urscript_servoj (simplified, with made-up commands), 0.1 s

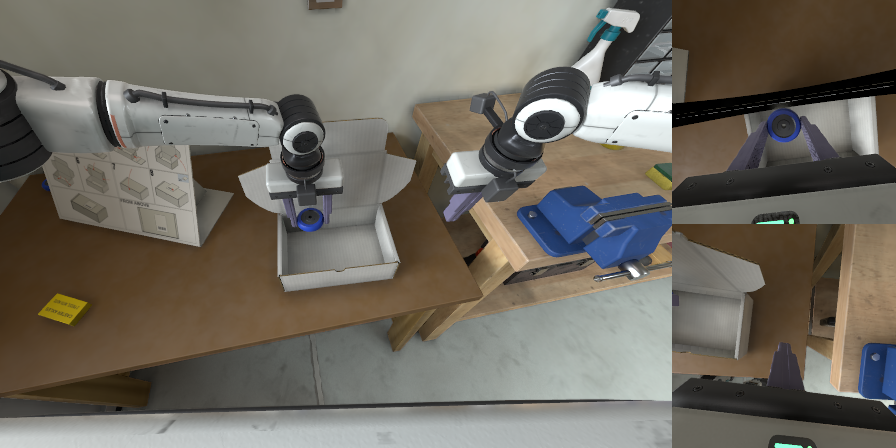R joints 99 55 -105 113 82 -74 53, 473 -241 162, 21 2 -98, 10 -100 0, 0. L joints 93 16 -108 87 85 -72 78, 510 47 107, 15 2 -99, 10 -99 -1, 60. Torso joints 389. Base. Head -1 53. Camera 144 -2 570, 60 -1 -80, -2 -100 0
right: servoj([1.7279, 0.9589, -1.8248, 1.9697, 1.4351, -1.2953, 0.9337])
right: rq_move(255)
left: servoj([1.6309, 0.2716, -1.8769, 1.5122, 1.4899, -1.2567, 1.3692])
left: rq_move(135)
set_torso([0.389])
set_base([0.000, 0.000, 0.0000])
set_head([-0.0223, 0.9237])

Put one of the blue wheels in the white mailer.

left: servoj([1.5600, 0.2640, -1.9046, 1.4899, 1.4200, -1.1955, 1.3858])
left: rq_move(143)
set_base([0.000, 0.000, -0.0001])
